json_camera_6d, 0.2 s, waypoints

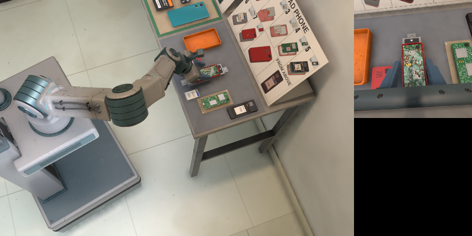R 105 -180 1513, 62 7 78, 33 88 -33, 48. Base. Camera 1397, 1 -35 -93
{"arm": {"position": [0.105, -0.180, 1.513], "rotation": [0.716, -0.462, -0.524, 0.328, 0.885, -0.332], "gripper": 0.048}, "base": [0.000, 0.000, 0.000]}

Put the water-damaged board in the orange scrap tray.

{"arm": {"position": [0.109, -0.178, 1.521], "rotation": [0.714, -0.462, -0.525, 0.328, 0.884, -0.332], "gripper": 0.048}, "base": [0.000, 0.000, 0.000]}
